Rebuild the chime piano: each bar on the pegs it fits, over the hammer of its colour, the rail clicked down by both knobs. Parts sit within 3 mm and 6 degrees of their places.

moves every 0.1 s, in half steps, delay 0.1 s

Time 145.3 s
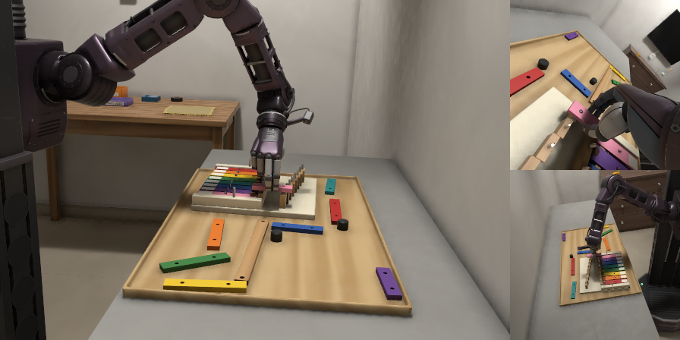C516 R513584520500600500488500401018t513524604i520554605m505554605r491534550l482535543e481488519

hold
R497500500
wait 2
Rt500506499i500497499m500497499
R499498502t501500500i500499500m500499500
Rt500498500i500502500m500502500
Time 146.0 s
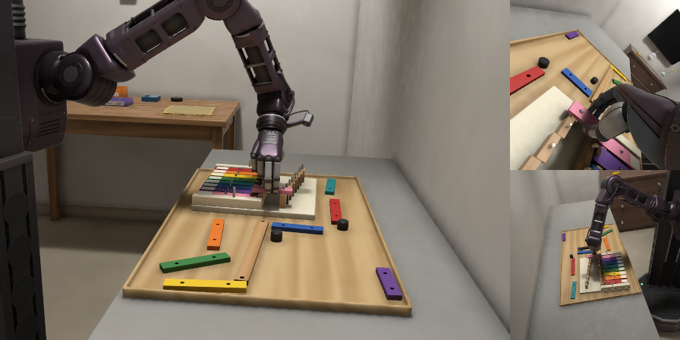C516 R513585520500600500488500401018t513523605i520554605m506554605r491534550l482535543e482489519

Rt500496500i500505500m500505500
Rt500494500i500508500m500507500r500500502l500500501
Rt500495500i500506500r500500503l501498502
Rt500497500r500500503l500498504
Rr500501503l500499503
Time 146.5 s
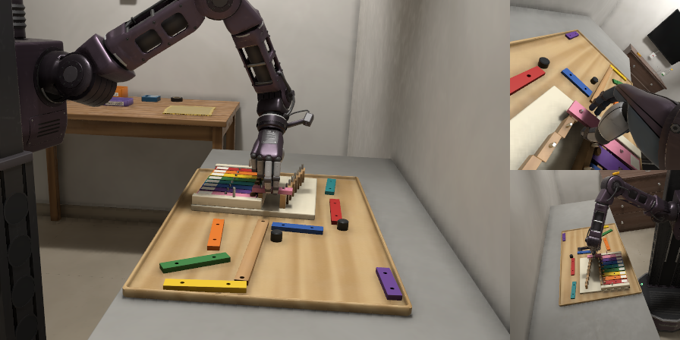C516 R513585520500600500488500401032t513517605i520562605m506561605r491534552l482534544e482489519

R497484500r500500502l500500502
R497460500r500500502l501500504
R497438500
R497430500l501499502
R499444502r500499501l500500501
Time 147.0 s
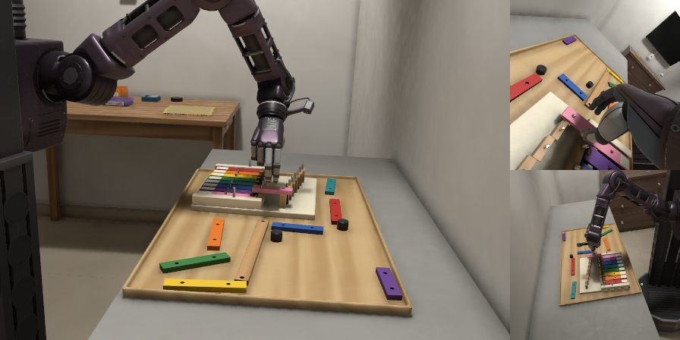C516 R513576520500600500488500401033t513516605i520562605m506562605r491534555l482533549e479484517

R500472500
hold
hold
hold
B499500499
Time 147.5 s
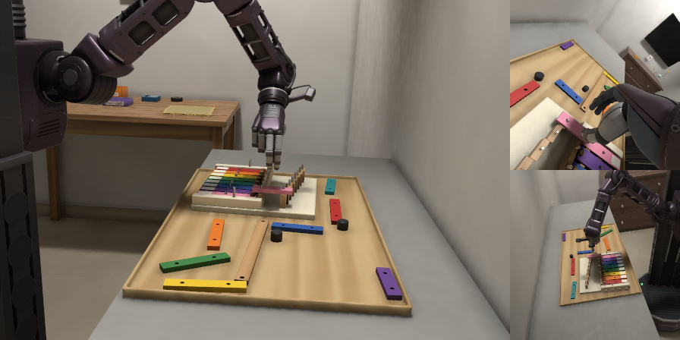C516 R514571520500600500488500401033t513516605i520562605m506562605r491534556l482533550e475481516

R497498500 B495499490
R497498500 B488496473
B481493456
R498500493500500500500 B475491444
B472491439
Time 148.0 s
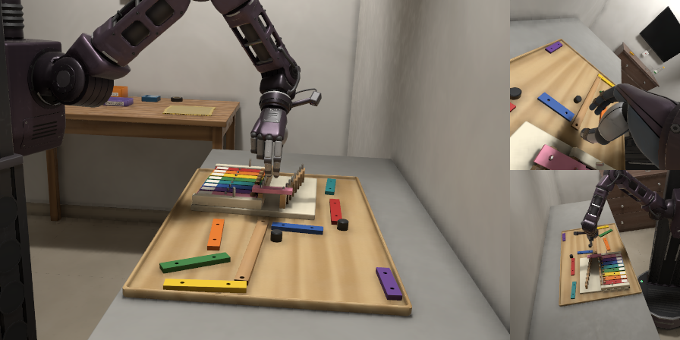C516 R513571505500600499480499402033t513516605i520562605m506562605r491534556l482533550e475481504

R497498500 B473492442
B479493453
B486495468
B494498487
hold
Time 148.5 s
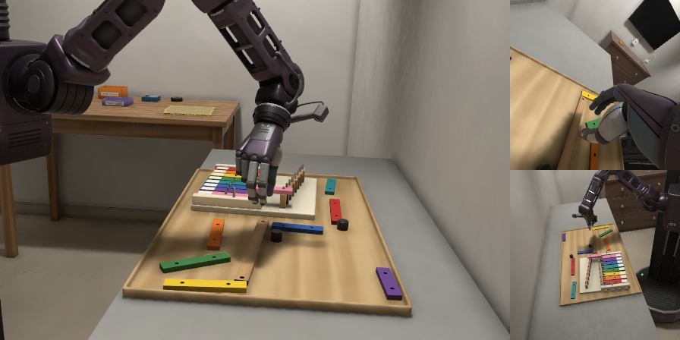C516 R507571463500600500462500408033t513516605i520562605m506562605r491534556l482533550e470481472

hold
hold
hold
hold
hold
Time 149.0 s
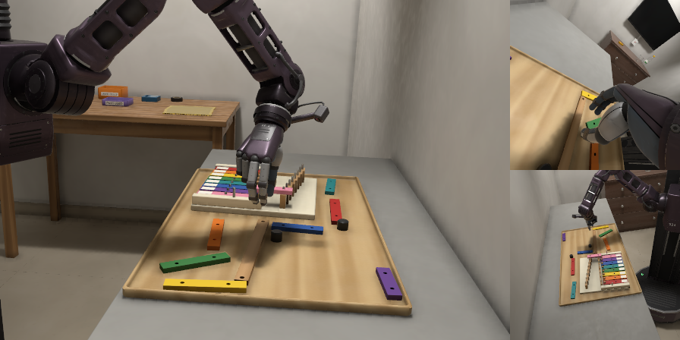C516 R508571465500600499462499408033t513516605i520562605m506562605r491534556l482533550e470481471

hold
R512502494500488500500
R527506485500472500500
R548514474500450500500
R566520465500430500500
R576522458500420500500
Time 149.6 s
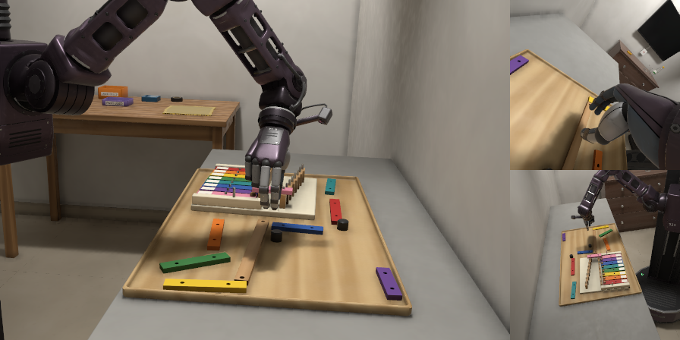C516 R513572462500600499479499402033t513516605i520562605m506562605r491534556l482533550e471482470

R579522458501418498500
R579522458500418497500e504524465
R579522458498418499500e504528462
R579520458498416499500e506536457
R580522456501416498500e505546451
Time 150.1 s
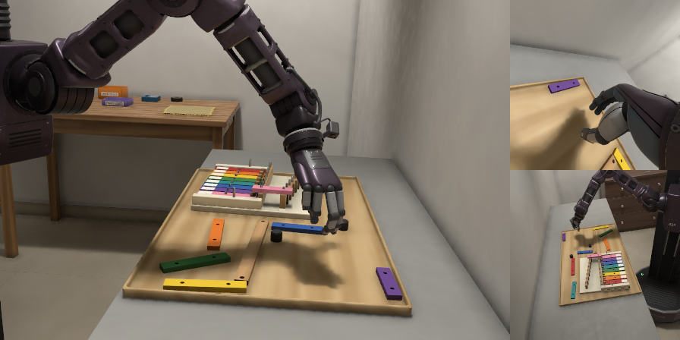C516 R533578451499600500547500412033t513516605i520562605m506562605r491534556l482533550e473488461

R576520458501420498500
R572520460500424497500
R566516465500432497500
R562516467498438499500
R557516469498444499500
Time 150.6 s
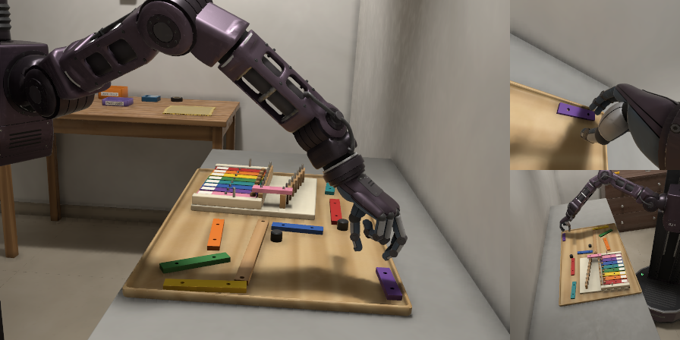C516 R551584441499600500592501460033t513516605i520562605m506562605r491534556l482533550e473503447

R547520476498450499500
R536520483498460499500
R521522493498474499500
R507522501
R499516502
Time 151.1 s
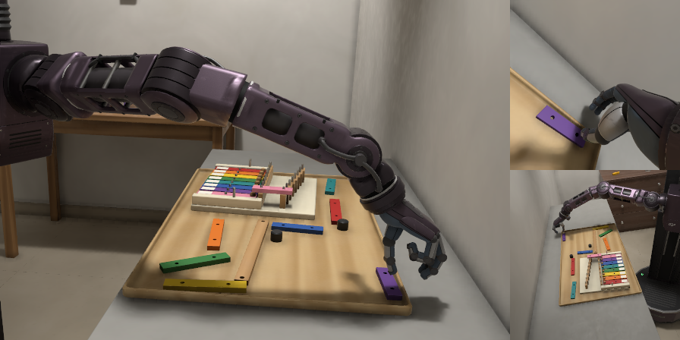C516 R563589435500600501600500496033t513516605i520562605m506562605r491534556l482533550e476525441

hold
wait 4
R498498503
hold
hold
R498504503499500492500
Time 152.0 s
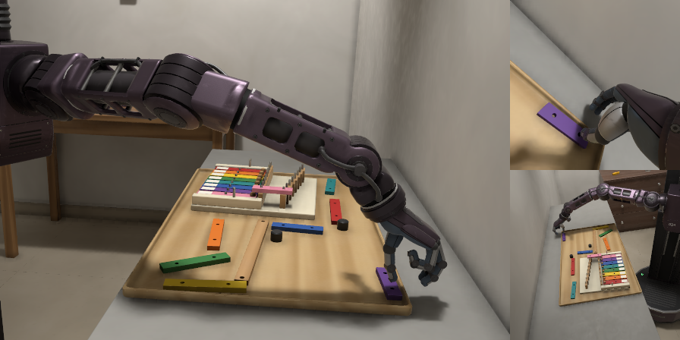C516 R563591435500600500600500498033t513516605i520562605m506562605r491534556l482533550e476526442

R498508503500500484500
R498510503499500482500
R496510502501500483500
R490506503501500488500
R486502505t500501500
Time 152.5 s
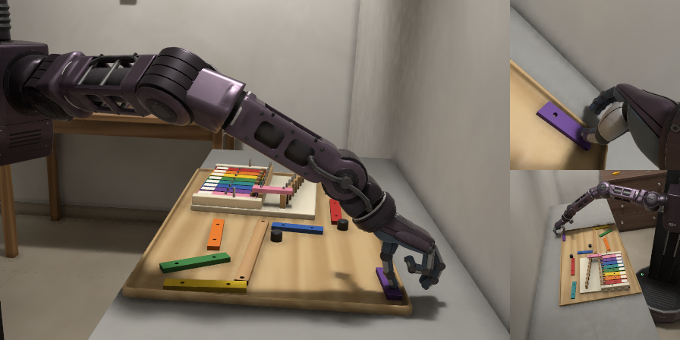C516 R563593435511599500599489498033t513516605i520562605m506562605r491534556l482533550e474524440

R483502505
R483502505t499498500
R482502504
R483502502t499495501
R482502504t500494501
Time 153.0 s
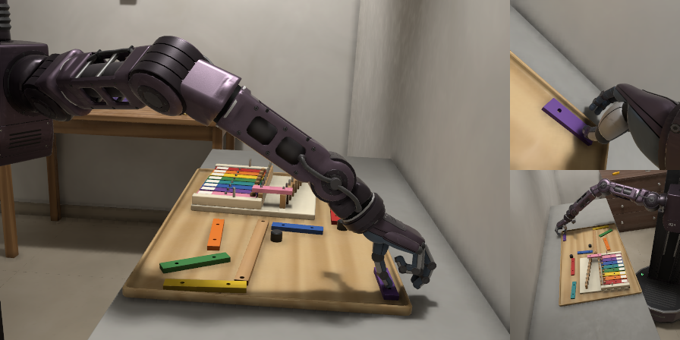C516 R559593435513599500599487498028t513521604i520562605m506562605r491534556l482533550e472520438

R485500503t500493501
R488492503t500492501
R491486508499500502500t500492501
R481486528499504514500t500496500
R467490548500506526500t500501500
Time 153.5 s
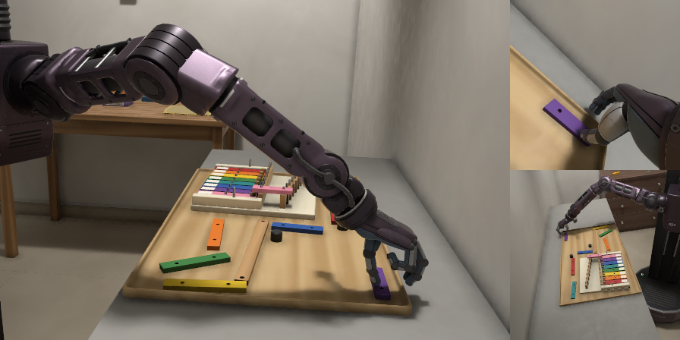C516 R557592435513599500599487498035t513515605i520562605m506562605r491534556l482533550e471516438

R471496541500506523500t500503500
hold
R496500505
hold
hold
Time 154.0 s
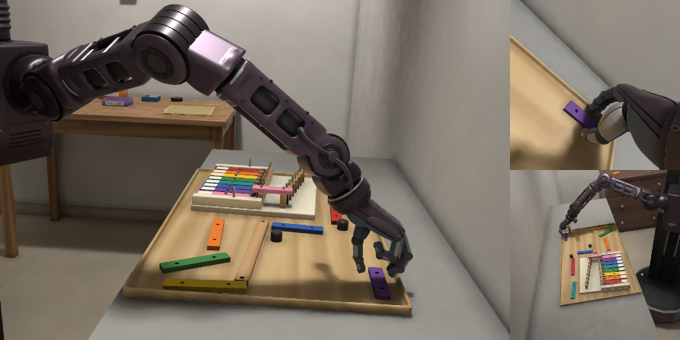C516 R552591441500600500600500494033t513516605i520562605m506562605r491534556l482533550e473510442

R500508503
R500516503500502500500
R499522502
R499520502
R496514502
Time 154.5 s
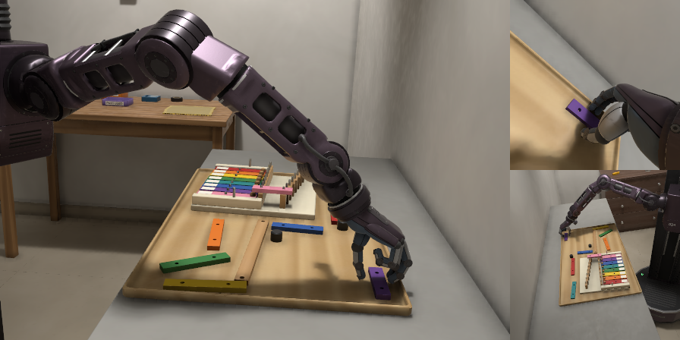C516 R552595441500600500600500493033t513516605i520562605m506562605r491534556l482533550e474512443

R493506502
hold
hold
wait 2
Rt500506500i500495500m500495500
hold
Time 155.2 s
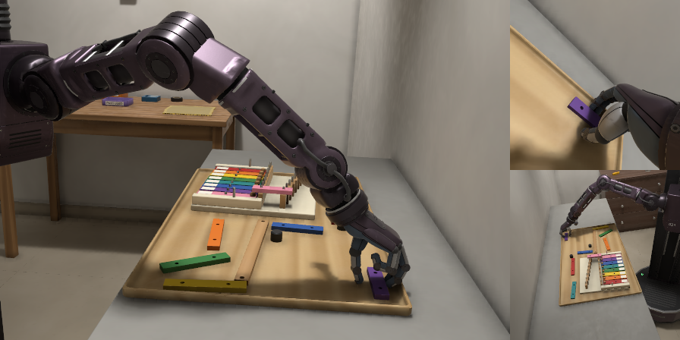C516 R552596441500600500600500493033t513517605i520562605m506562605r491534556l482533550e474512443

Ri500495500m500495500
Rt500506500i500494500m500495500
Rt500506500i500494500m500495500
Ri500494500m500495500
Rt500504499i500498500m500499500
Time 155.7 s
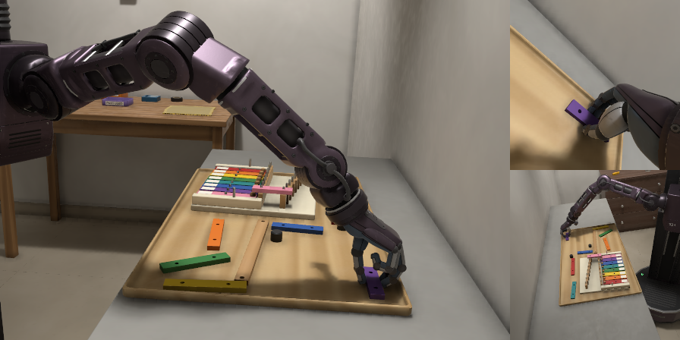C516 R551596441500600500600500493020t513522606i520554606m506554606r491534556l482533550e474512443

Rt500508498i499497499m500498499r500500499
Rt501513496i499495498m499496498r500500498l500500498
Rt501514496m499495498r500500497l501500498
R499484502t501514496i499493498m499494498
R499458502r500500498l501500498
R493428512501496498500r500500498
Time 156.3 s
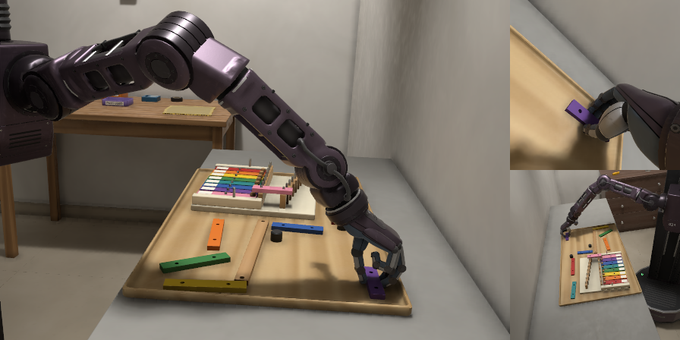C516 R552595441500600500600500493018t513523605i520553606m505554606r492533553l483533548e474512443

R485408529501488498500r500500498l500500498
R474414559500472500500e464450487
R461444589499456502500r500500498l500500498
R452476610500446500500
R449492617500440500500
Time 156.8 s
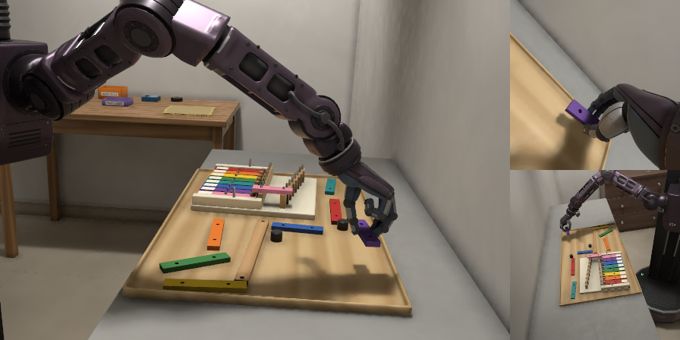C516 R547577452500600500599500511017t512523605i520553606m505554606r492533551l482533546e466500441

R449498620500438500500r500501498l500501498
R448500622502438501500
R448502622502440501500
R448502622502440501500
R447500623502440501500e525534507
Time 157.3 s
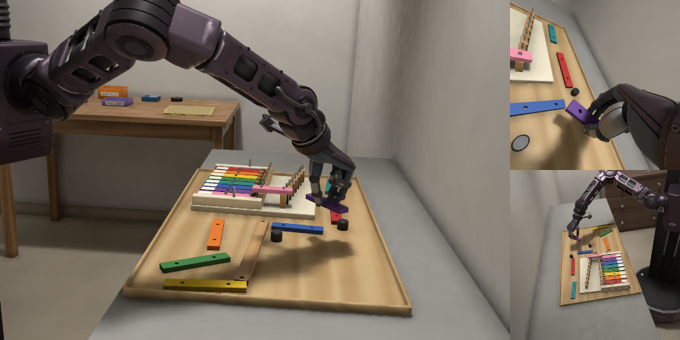C516 R535576480500600500581500559017t512523605i520553606m505554606r492534548l482534543e464503437

R448500625500438500500r500501499l500501499
R448500622500438500500
R449500620502440501500
R451500614502444501500
R454500604502448501500r499501500
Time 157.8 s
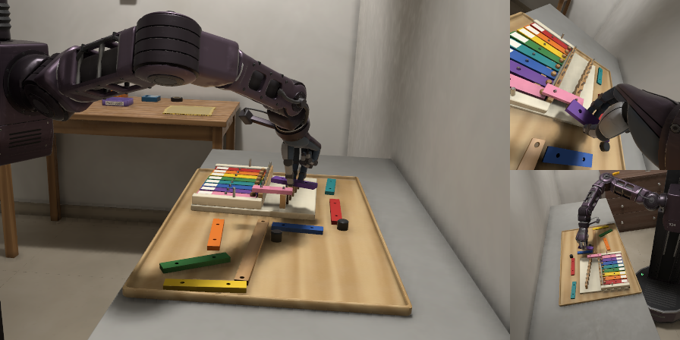C516 R522576510500600500540500591017t512523605i520553606m505554606r492535547l482535542e473513441

R464502578500460500500
R479504547500478500500
R490510520500492500500
R496518505
R497518500
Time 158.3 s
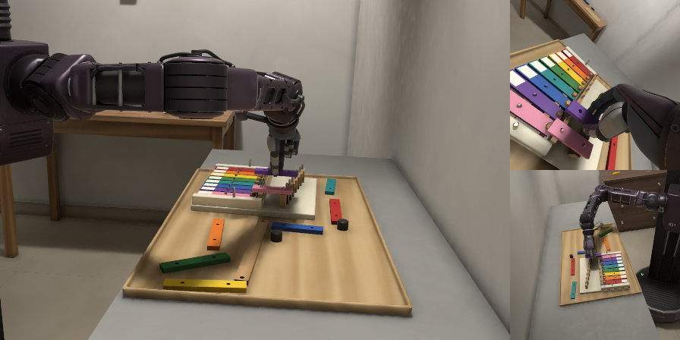C516 R515577527500600500513500599017t512523605i520553606m505554606r491536547l482535542e480525447

R499510502502500501500
R499502502
hold
hold
hold
Rm500493497r500500502
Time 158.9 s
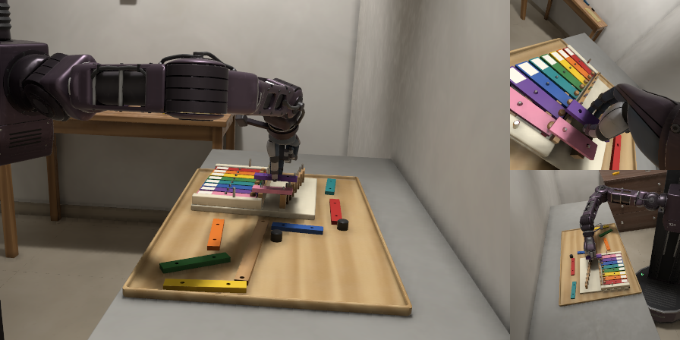C516 R515580527500600500512500599017t512523605i520553606m505554606r491536547l482535542e481526448

Ri499494498
hold
Rt501511497m500495498r500499501
hold
hold
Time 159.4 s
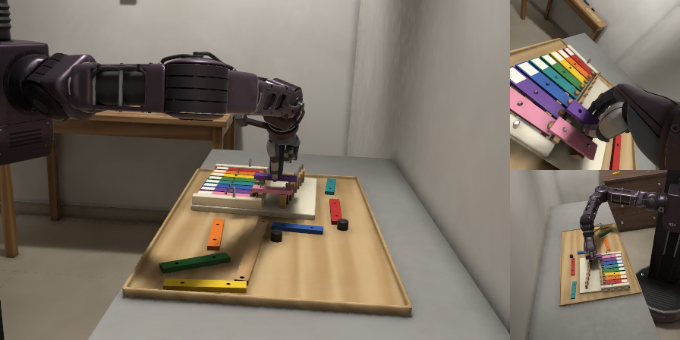C516 R515580527500600500512500599018t512523605i520553605m505553605r491535549l482535542e481526448

Rr500499501
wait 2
R497500500500500497500
R494500501500502497500
R494504501500502497500
R497506500
R499508502
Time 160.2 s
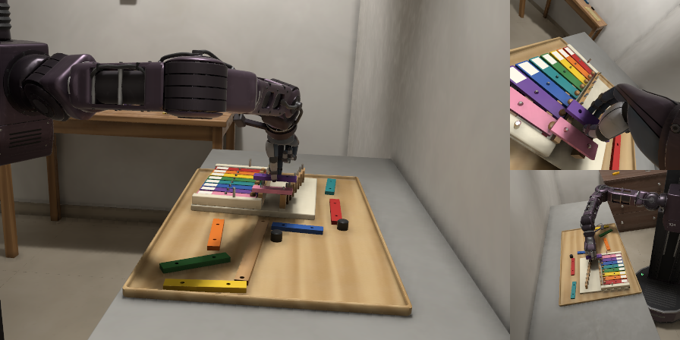C516 R514580527501600500513500599018t512523605i520553605m505553605r491534550l482535542e480525447

R499508502
R499508502
R499506502
hold
hold
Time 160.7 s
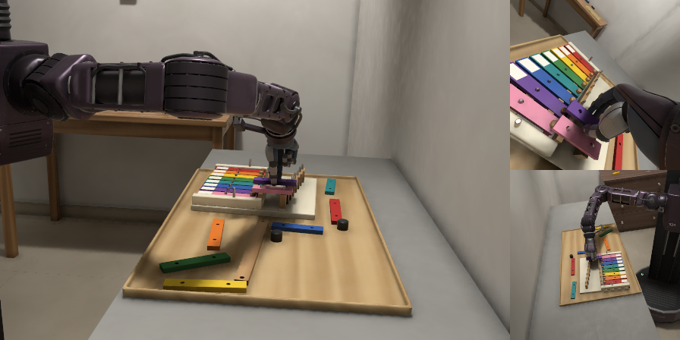C516 R515582527501600500513500599018t512523605i520553605m505553605r491534550l482535542e481526448

hold
Rt501506499i500497499m500497499
Rt500499500i500499500m500499500
Rt500498500i500502500m500502500
Rt500496500i500504500m500504500
Rt500494500i500509500m500508500r500500501l500500501
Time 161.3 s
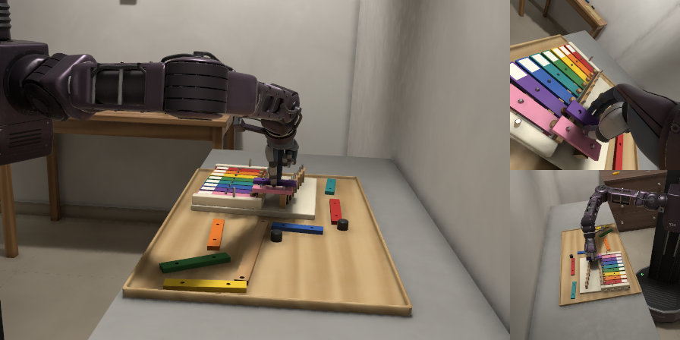C516 R515582527501600500513500599020t512521605i520554606m505554606r491534550l482535542e481526448

Rt500494500i500507500r500500502l500498504
Rt500495500l500499503
Rt500497499i500501500r500500502l501499505
Rt500500499r500500502
Rt500502500l501499503
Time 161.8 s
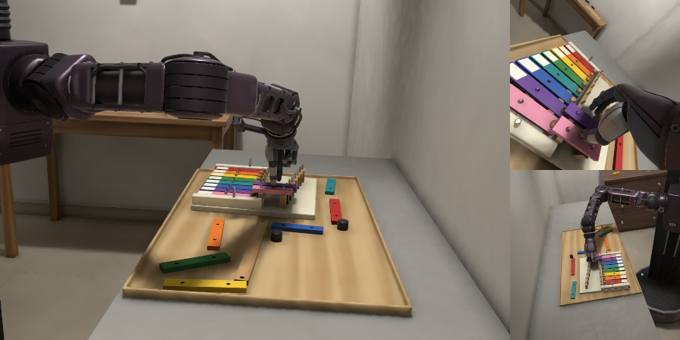C516 R515582527501600500513500599035t512515604i520562606m505562606r491534552l482533547e481526448

R499490502r500500502l500499502
R497472500r500500502l500500501
R501464493l500500501
R506472477
R516484454
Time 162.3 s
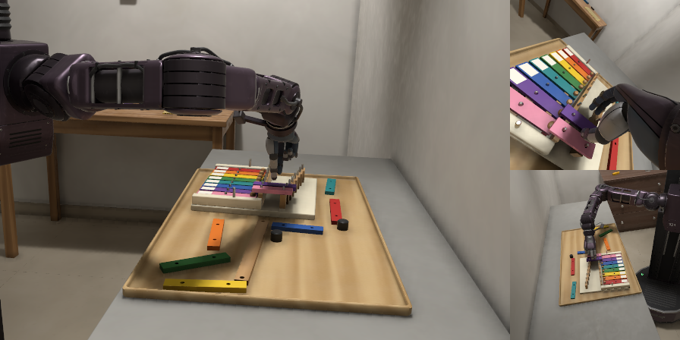C516 R515578526501600500513500599033t512517605i520562606m505562606r491534555l482533550e480524447

R526492429500502500500
R531496412
R532500403499502502500
R530504407499502502500
R528508415499502502500
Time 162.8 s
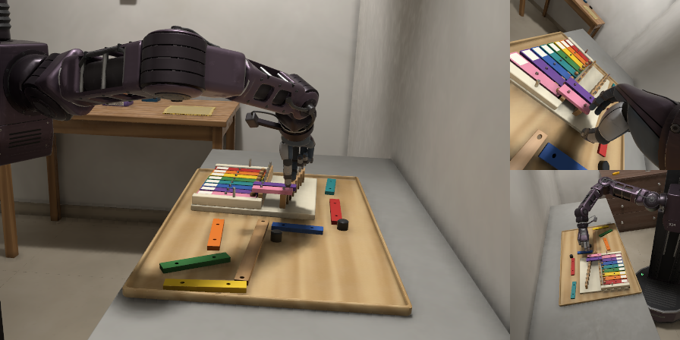C516 R522576506501600500515500599033t512517605i520562606m505562606r491534555l482533550e474517440

R521528438
R512556466
R503568487
R500560497
R500540500
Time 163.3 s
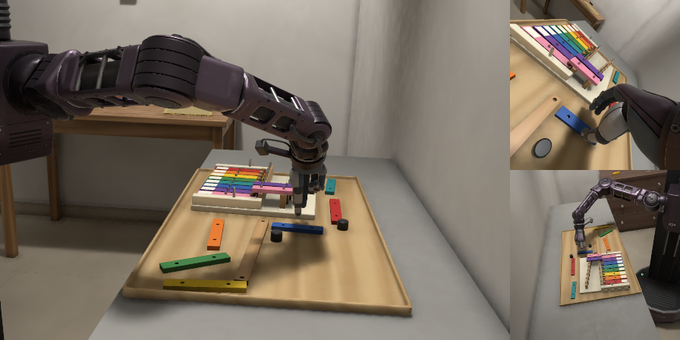C516 R526587495500600500515500599033t512517605i520562606m505562606r491534555l482533550e472519438

R499518502
hold
hold
hold
R499510502
R498518503
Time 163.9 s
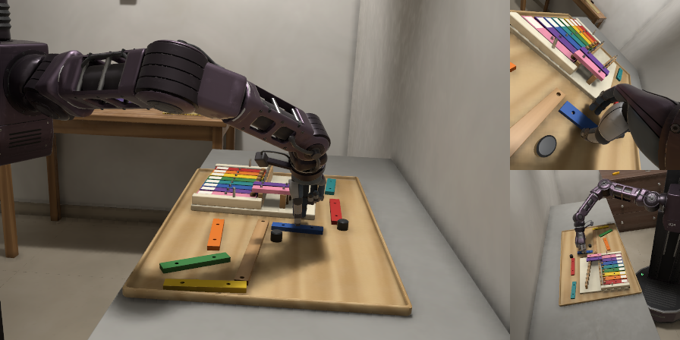C516 R526591495500600500515500599033t512517605i520562606m505562606r491534555l482533550e473521439

R498524503
R499522502
R499514502
R499504502
hold
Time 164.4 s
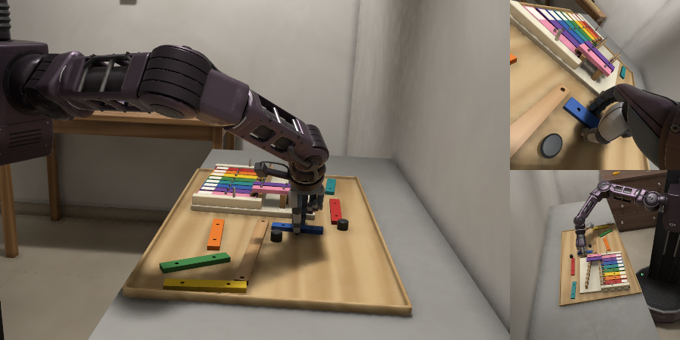C516 R525596495500600500515500599032t512517605i520562606m505562605r491534555l482533550e474523440

hold
Rt500506500i500494500m500494500
hold
Ri500494500
Rt500506500i500494500m500494500
Rt500506500i500494500m500494500
Rt500507500i500494500m500494500
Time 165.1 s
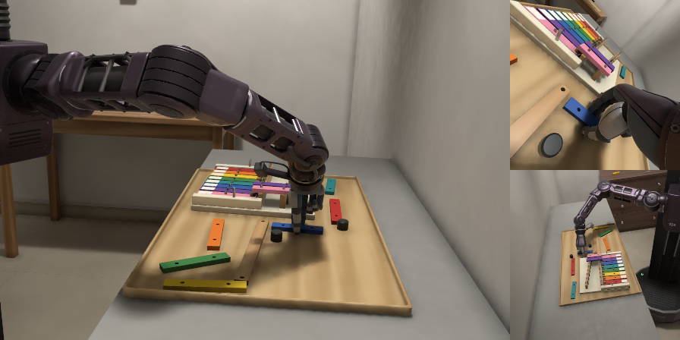C516 R525596495500600500515500599023t512520605i520556606m505556606r491534555l482533550e474523440

Rt500503499i500498499
Rt501509498i499497499m500498499
Rt501514496i499495498m500496497r500500498l500500498
Rt501516495l501500498
R499486502t501515496i499494498m500495498r500500497
R499458504l501501498
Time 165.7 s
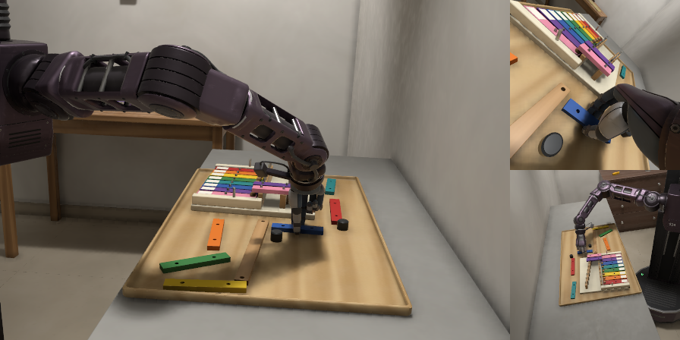C516 R525596495500600500515500599018t512522605i520552606m506552605r491534554l482533549e474523440

R500428503i499493498r500500498
R499408502
R494418511t502513497m499493497r500500498l500500498
R491446531
R484476559
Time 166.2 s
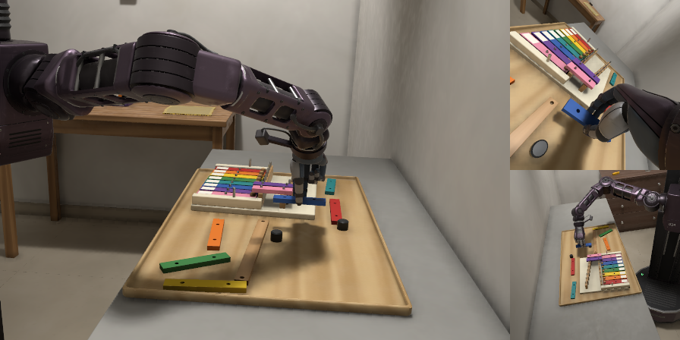C516 R525579495500600500515500599017t512523605i521552606m506553606r492534551l482534546e471517437

R480492591500498500500m499494498r500500498l500500498
R475498610500496500500
R472500620
R470500616502498501500r500501498l500501499
R473500606502498501500
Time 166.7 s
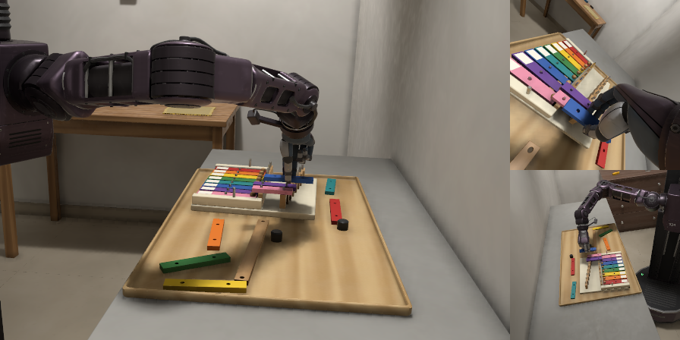C516 R521576514500600499514501599017t512522605i521552606m505553605r492534549l482534544e478522444

R478500580
R489502547
R494510518
R496518505
R497518500
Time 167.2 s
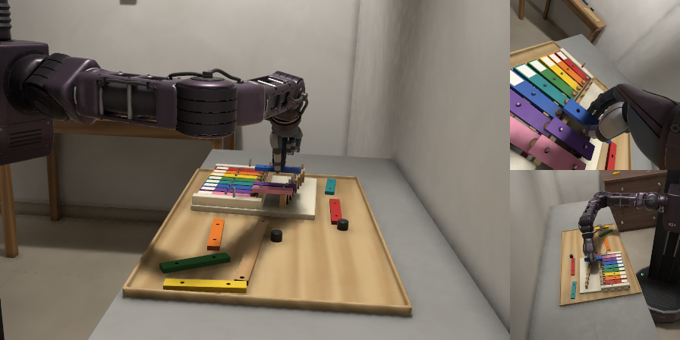C516 R517577534500600500513500599017t512522605i521552606m505553605r492535547l482534543e484533453

R499510502
hold
hold
hold
Ri499494499r500500502l500501500
hold
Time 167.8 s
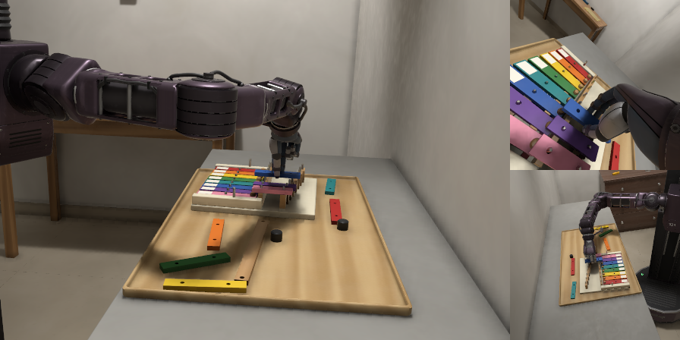C516 R516580534500600500513500599017t512522605i521552606m505553605r492535547l482534543e484534453

Ri499494498
Rt501513497r500499502
hold
Ri499495499
hold
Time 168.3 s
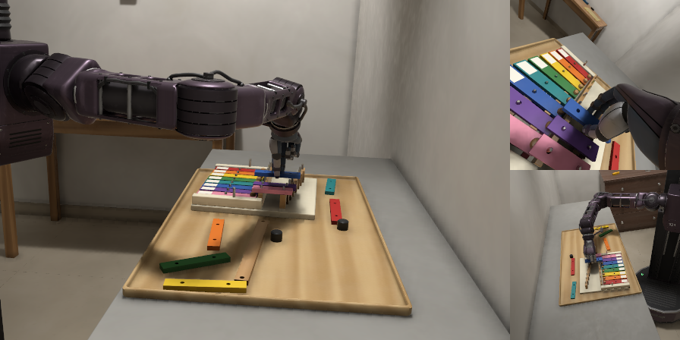C516 R516580534500600500513500599017t512522605i521552606m505553606r492534550l482535543e484534453

hold
hold
R497502500
R497506500503502500500
R497508500
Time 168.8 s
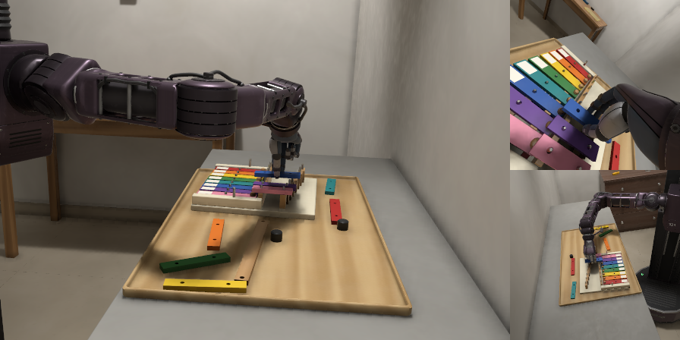C516 R516580534500600500513500599018t513523605i521553606m505553606r492534550l482535543e484534453

R497508500
R499506502
R499506502
hold
hold
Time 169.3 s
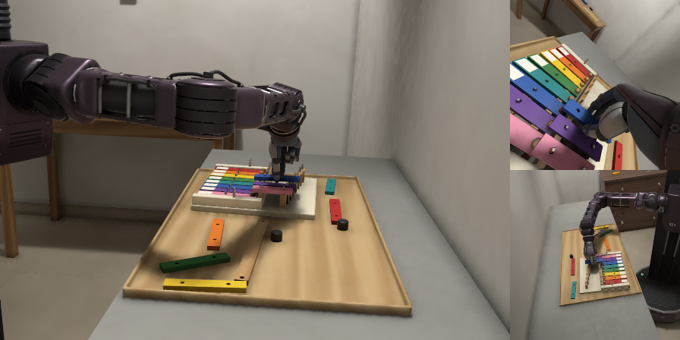C516 R516582534500600501513499599018t513523605i521553606m505553606r492534550l482535543e484533452

hold
Rt500506499i500497499m500497499
Rt501500500i500499500m500499500
Rt500498500i500502500m500502500
Rt500496500i500505500m500504500
Rt500492499i500511499m500509499r500500501l500500501
Ri499509499r500500503l501498504
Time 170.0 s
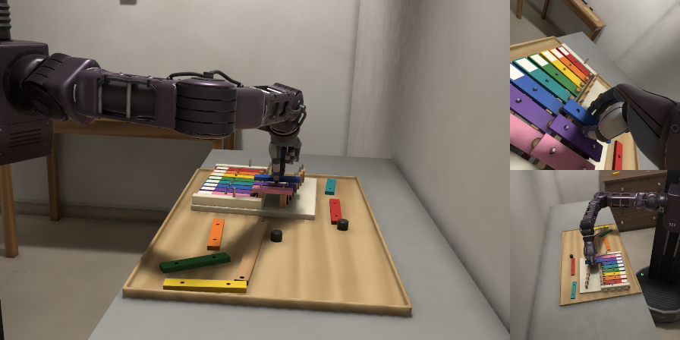C516 R516582534500600501513499599021t513521605i521554606m505554606r492534550l482535543e484533452

Rt500496499i499505499m500505499l500499503
Rt500501500i499500500m500501500r500501503l501498504
R499490502t500503500i500499500r500500502l500499503
R499472502r500500502
R503466505500508500500
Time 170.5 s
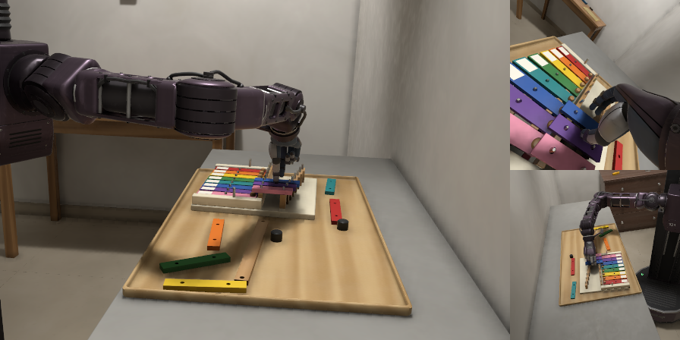C516 R516582534500600501513499599035t513515604i520563605m505562605r492534554l482533547e484533452

R512472514500520500500l500500501
R525486527499538502500
R541494542500558500500
R553498552498572499500
R558498556498580499500
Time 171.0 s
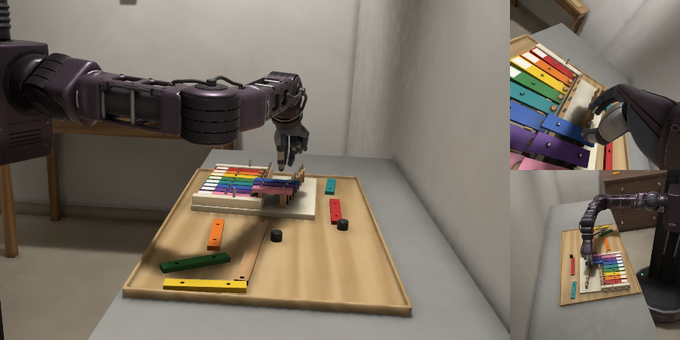C516 R521577539499600501537499593032t513517604i520562605m505562605r492534555l482533549e486538456

R558498556498582499500
R557500557498582499500e519532599
R557500557498580499500e518504603
R557500557500578497500e516480606
R555500556498578499500e510450610
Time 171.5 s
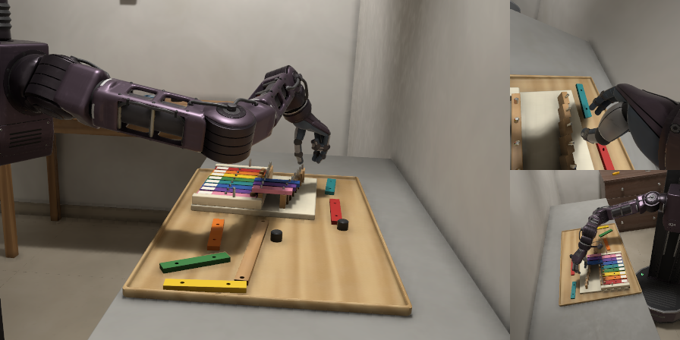C516 R535577551499600500584501554032t513517604i520562605m505562605r492534555l482533549e491547479

R555500553498578499500e503432622
R554496545498572496500e491438622
R541502532498554496500e483462603
R524520519500534497500e484486572
R509550507e490508535
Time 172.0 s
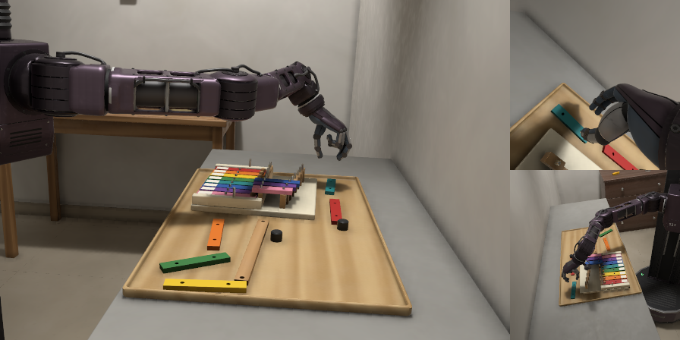C516 R549577564499600500600501493032t513517604i520562605m505562605r492534555l482533549e491535508

R502564501e496516515
R498562499e498520509
R498542499
hold
R496504499
